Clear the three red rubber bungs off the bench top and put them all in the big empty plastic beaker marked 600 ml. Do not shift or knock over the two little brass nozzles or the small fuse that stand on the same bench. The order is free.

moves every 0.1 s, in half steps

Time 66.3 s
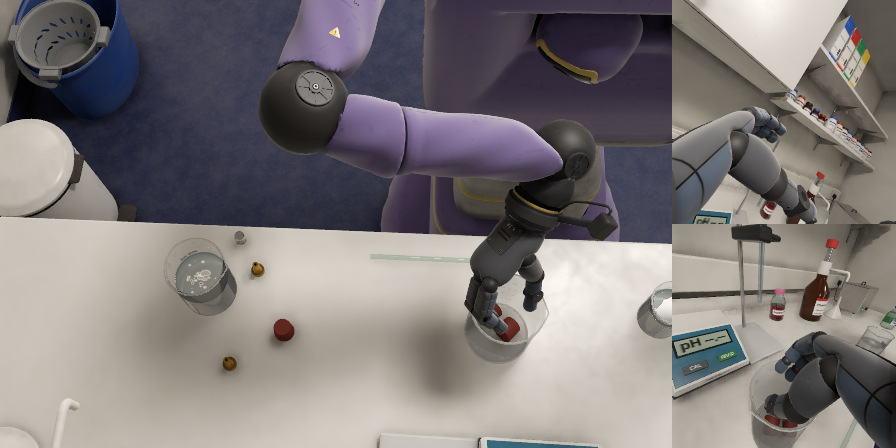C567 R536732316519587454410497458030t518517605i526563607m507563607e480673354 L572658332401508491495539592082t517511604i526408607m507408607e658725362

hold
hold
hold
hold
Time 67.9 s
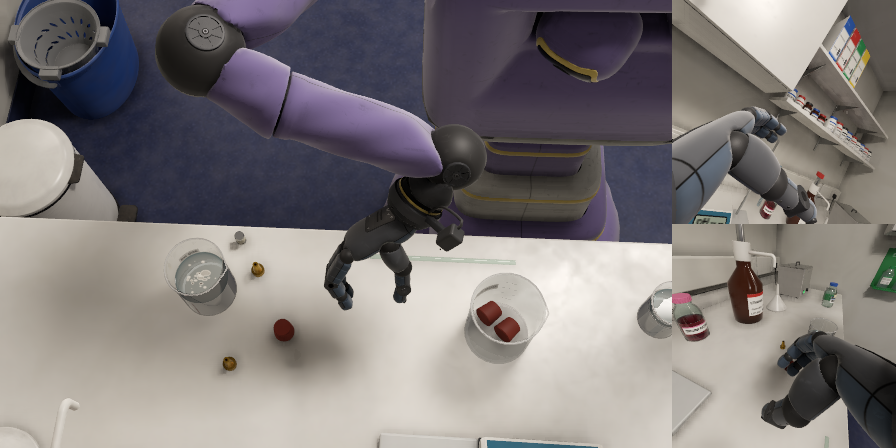C567 R492731322501584446400505506048t516509606i526572607m507572607e453669370 L572658332401508491495539592082t517511604i526408607m507408607e658725362

R417532514498536495500
R415538514498536495500
R413542513498534495500
R418548511498526495500
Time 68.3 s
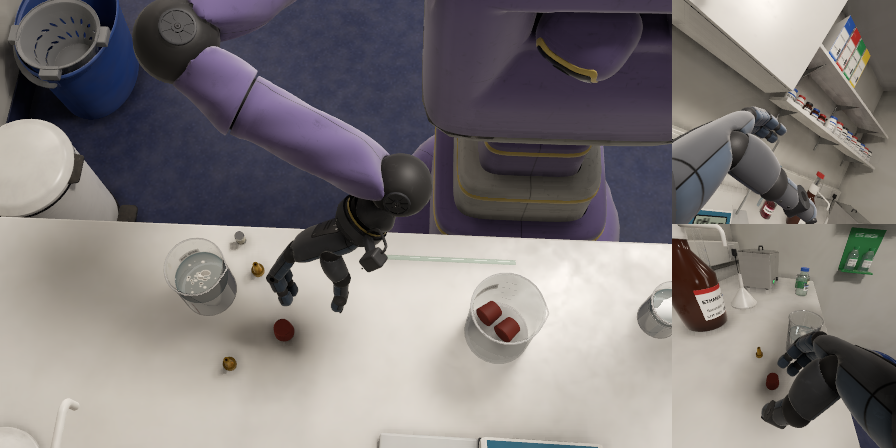C567 R473740325491583446405509531048t516509606i526572607m507572607e445675378 L572658332401508491495539592082t517511604i526408607m507408607e658725362

R431548505499518497500
R454544501
R473538498
R489522500
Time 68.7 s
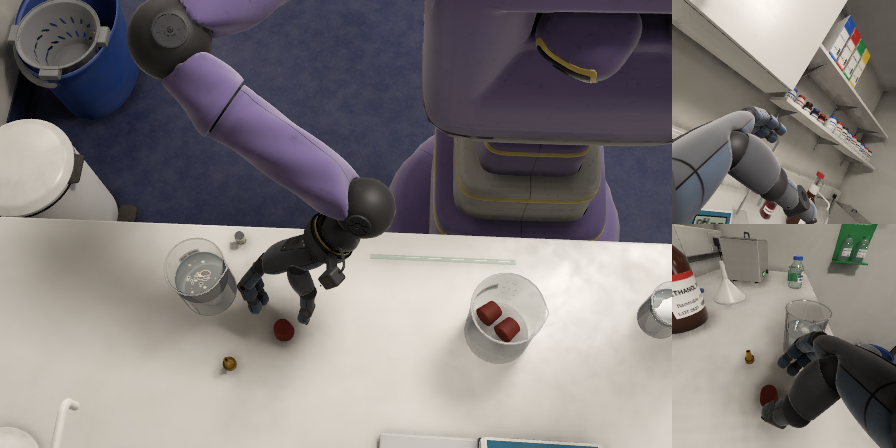C567 R464750324488583446407510536048t516509606i526572607m507572607e442680382 L572658332401508491495539592082t517511604i526408607m507408607e658725362

R497506501
R501498503498500499500
hold
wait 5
R504496501
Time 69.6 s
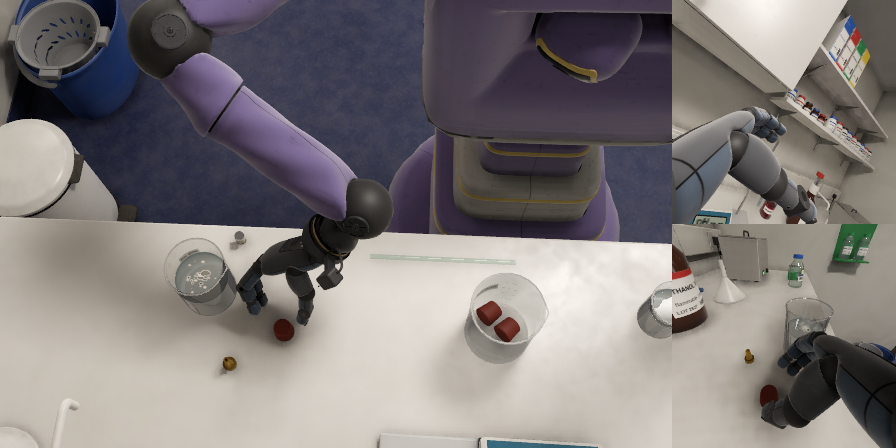C567 R463750324488583446407511536048t516509606i526572607m507572607e442680383 L572658332401508491495539592082t517511604i526408607m507408607e658725362

hold
R504496501
hold
hold
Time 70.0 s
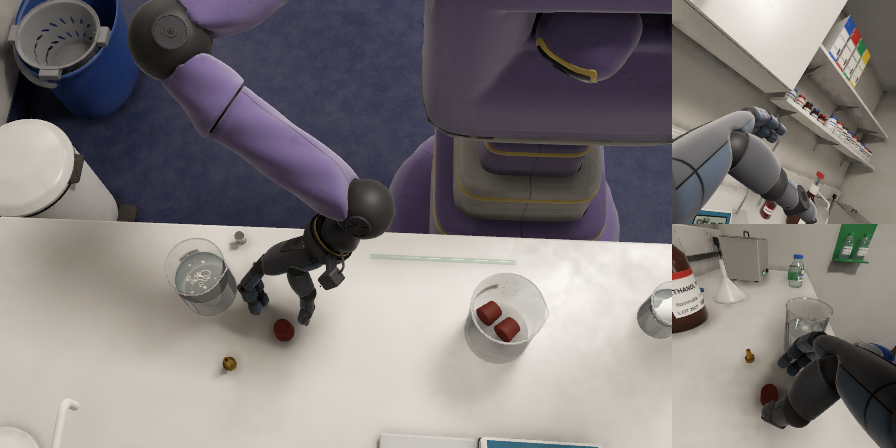C567 R464750324489583446407511536048t516509606i526572607m507572607e442680382 L572658332401508491495539592082t517511604i526408607m507408607e658725362

R500510494t500505500i500495500m500495500
R497522486
R497524486t500505500i500495500m500495500
R497518490t500504500i500495500m500495500
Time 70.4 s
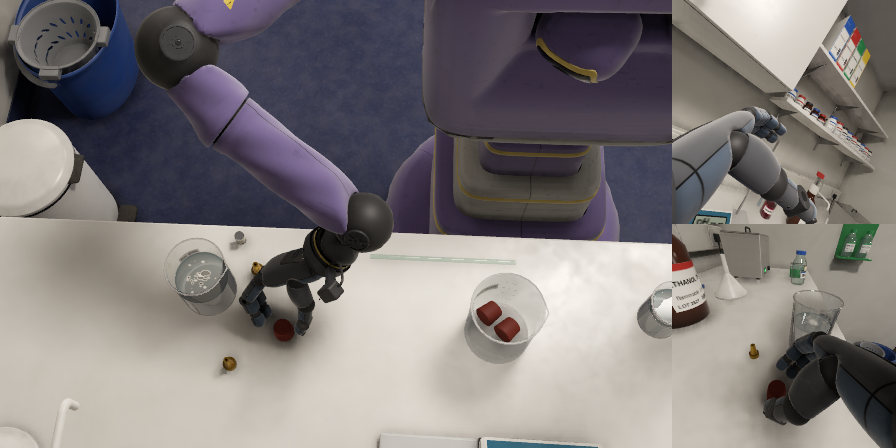C567 R463755321488583446407510536038t516513606i526567607m507567607e443682380 L572658332401508491495539592082t517511604i526408607m507408607e658725362

R500514496t500504500i500494500m500494500
R500510500t500504500i500494500m500494500
R502504501t500504500i500494500m500494500
Rt500504500i500494500m500494500
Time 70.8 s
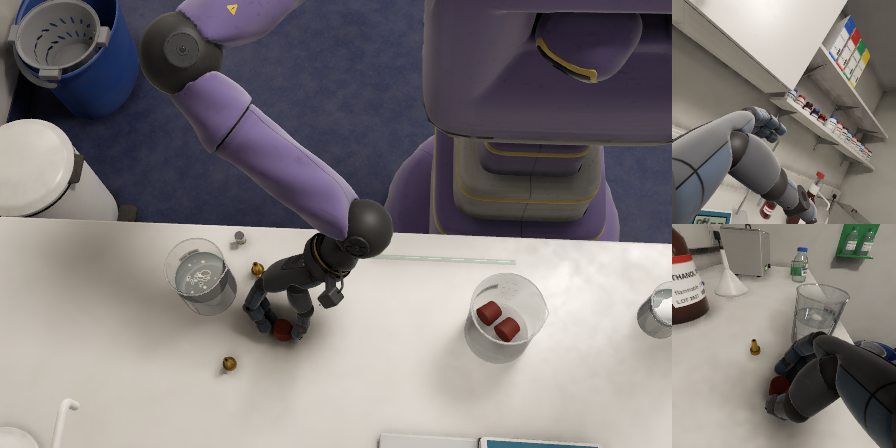C567 R463757321488583446407510536026t517518606i526560607m507560607e444683379 L572658332401508491495539592082t517511604i526408607m507408607e658725362

R501498503500502500500t500505500i500494500m500494500
Rt500505500i500494500m500494500
Rt500500499i500494500m500499500
Ri500493499
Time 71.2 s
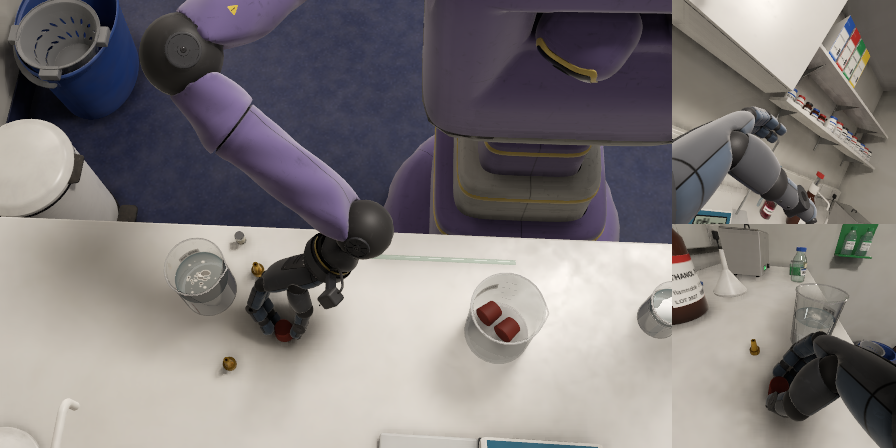C567 R463757321488583446407510536021t517519606i526555607m507555607e444683379 L572658332401508491495539592082t517511604i526408607m507408607e658725362

R501490503i500493499
R502482501t500501500m500501499
R504468500t500501500i500493499
R510458502
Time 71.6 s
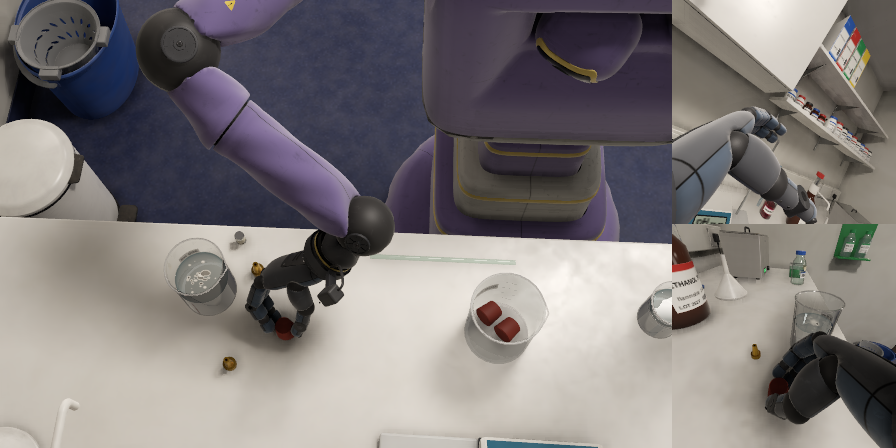C567 R464752321488583446408511537021t517518605i526554607m507554607e444682380 L572658332401508491495539592082t517511604i526408607m507408607e658725362

R516454502
R519458501i500496499
R513474499t500507499i500495498m500497499
R506490500t501513498i500492497m500495498
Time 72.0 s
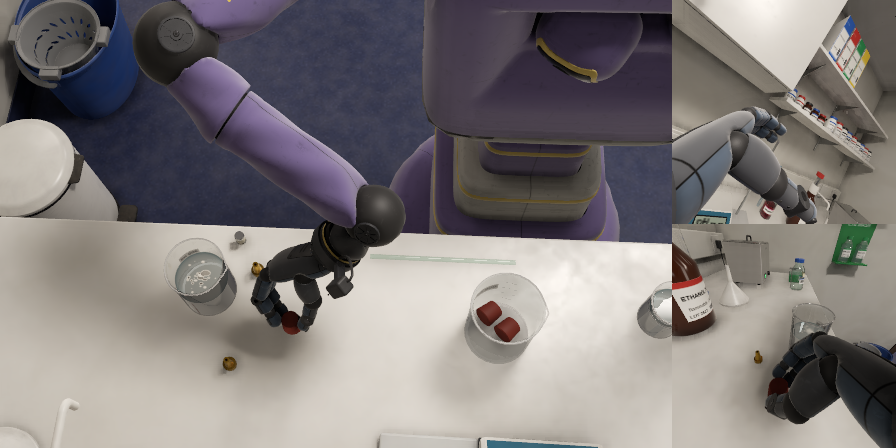C567 R467746321488583446408511537019t517518605i526553607m507553607e444679380 L572658332401508491495539592082t517511604i526408607m507408607e658725362

Rt501517497i500489496m500494498
R501496503m500494498
R503494503500498500500t500516496i500488495m500493497
R516480502501494503500t499513497i500490496m500494498
